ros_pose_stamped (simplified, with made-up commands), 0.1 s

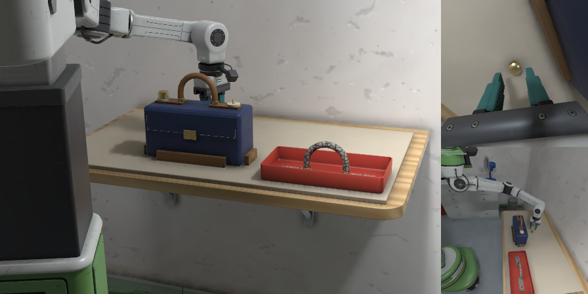R 827 -292 72, -1 0 -100, -72 70 0, 38. Base. Camera -962 -239 595, 95 -4 -32, -5 -100 -3
pose: {position: {x: 0.8266, y: -0.2918, z: 0.0716}, orientation: {x: 0.390, y: -0.921, z: -0.001, w: 0.002}}
gripper: {position: 0.0380}
base: {forward: 0.0000, left: 0.0000, turn_left: 0.000}

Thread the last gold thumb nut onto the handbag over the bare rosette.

pose: {position: {x: 0.8267, y: -0.2918, z: 0.0602}, orientation: {x: 0.430, y: -0.903, z: -0.001, w: -0.002}}
